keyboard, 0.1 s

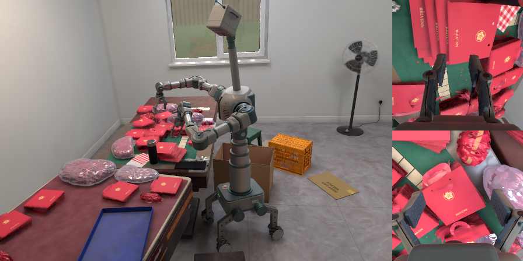R -366 878 2432, -11 99 11, 71 0 71, 96. L -199 857 1883, -39 92 8, -90 -39 19, 36. Base. Camera 1028, -3 41 91, 100 7 0

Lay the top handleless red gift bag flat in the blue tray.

R> a4 f18 w12 L> a2 f11
